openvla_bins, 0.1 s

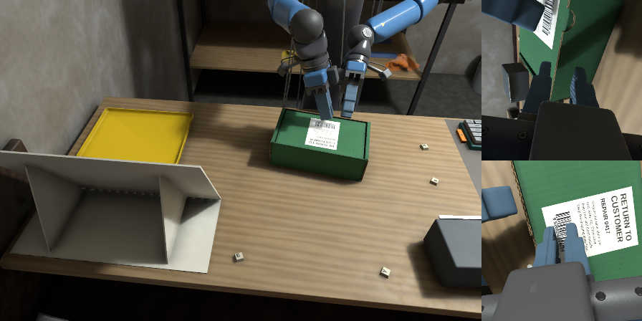R 219 -121 947, 31 84 45, -32 54 -78, 12. L 286 -134 993, -23 94 -24, 14 28 95, 25. Base. Camera 683, 0 -71 -70

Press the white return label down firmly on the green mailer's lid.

114 118 126 128 129 127 121 141 122 122 129 128 128 109 128 128 128
